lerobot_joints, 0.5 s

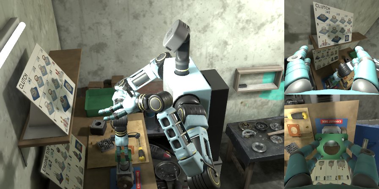R joints 58 8 -81 99 59 -98 1, 356 53 218, 0 0 -100, 10 100 0, 58, tips 19 -37 131, 19 37 131, -19 37 131, -19 -37 131. L joints 11 70 41 143 -80 68 -58, 385 204 640, 74 -59 -32, -54 -81 23, 112, tips 19 66 131, 19 -66 131, -19 -66 131, -19 66 131. Torso joints 865. Base. Camera 399 1167 1305, -11 -83 -55, -99 16 -3
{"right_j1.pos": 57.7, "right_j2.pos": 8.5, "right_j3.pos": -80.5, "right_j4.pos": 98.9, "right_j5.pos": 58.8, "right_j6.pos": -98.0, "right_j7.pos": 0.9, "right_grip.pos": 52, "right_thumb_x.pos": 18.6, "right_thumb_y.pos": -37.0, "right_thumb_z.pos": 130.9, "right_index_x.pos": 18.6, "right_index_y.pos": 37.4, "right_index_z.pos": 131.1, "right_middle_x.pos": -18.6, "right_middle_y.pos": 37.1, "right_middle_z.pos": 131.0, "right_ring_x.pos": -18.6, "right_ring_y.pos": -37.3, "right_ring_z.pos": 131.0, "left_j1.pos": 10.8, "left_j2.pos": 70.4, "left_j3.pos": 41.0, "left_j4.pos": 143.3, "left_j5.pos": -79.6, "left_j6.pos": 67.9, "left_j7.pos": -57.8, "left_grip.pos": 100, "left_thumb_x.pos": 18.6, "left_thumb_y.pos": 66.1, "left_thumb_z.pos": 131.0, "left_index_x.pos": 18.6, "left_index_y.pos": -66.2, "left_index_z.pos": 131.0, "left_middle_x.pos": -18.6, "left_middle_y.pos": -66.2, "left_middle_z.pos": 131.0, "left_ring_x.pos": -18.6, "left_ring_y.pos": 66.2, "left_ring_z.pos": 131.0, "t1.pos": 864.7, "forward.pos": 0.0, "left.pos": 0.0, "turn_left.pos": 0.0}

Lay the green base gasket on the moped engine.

{"right_j1.pos": 53.9, "right_j2.pos": 8.4, "right_j3.pos": -84.5, "right_j4.pos": 93.8, "right_j5.pos": 54.4, "right_j6.pos": -91.6, "right_j7.pos": -1.4, "right_grip.pos": 39, "right_thumb_x.pos": 18.6, "right_thumb_y.pos": -25.1, "right_thumb_z.pos": 129.2, "right_index_x.pos": 18.6, "right_index_y.pos": 18.5, "right_index_z.pos": 128.1, "right_middle_x.pos": -18.6, "right_middle_y.pos": 18.2, "right_middle_z.pos": 127.9, "right_ring_x.pos": -18.6, "right_ring_y.pos": -19.4, "right_ring_z.pos": 128.0, "left_j1.pos": 10.8, "left_j2.pos": 70.4, "left_j3.pos": 41.0, "left_j4.pos": 143.3, "left_j5.pos": -79.6, "left_j6.pos": 67.9, "left_j7.pos": -57.8, "left_grip.pos": 100, "left_thumb_x.pos": 18.6, "left_thumb_y.pos": 66.1, "left_thumb_z.pos": 131.0, "left_index_x.pos": 18.6, "left_index_y.pos": -66.2, "left_index_z.pos": 131.0, "left_middle_x.pos": -18.6, "left_middle_y.pos": -66.2, "left_middle_z.pos": 131.0, "left_ring_x.pos": -18.6, "left_ring_y.pos": 66.2, "left_ring_z.pos": 131.0, "t1.pos": 864.7, "forward.pos": -0.2, "left.pos": 0.1, "turn_left.pos": 0.0}
